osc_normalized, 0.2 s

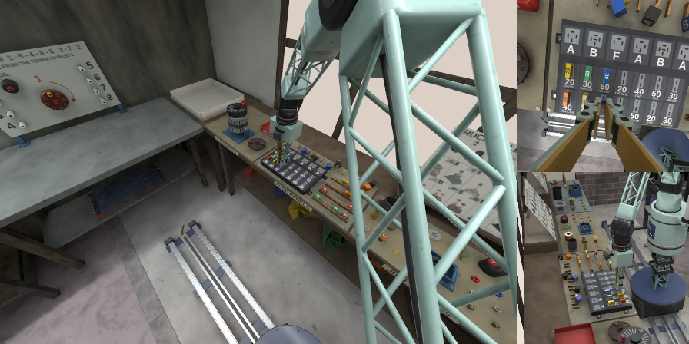R 582 656 62, 0 0 -100, -1 -100 0, 7. Base. Camera 35 266 711, 47 48 -74, 71 -70 0

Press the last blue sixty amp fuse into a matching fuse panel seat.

[0.000, -0.001, -0.030, 0.000, 0.000, 0.000, 1.00, 0.000, 0.000, 0.000]
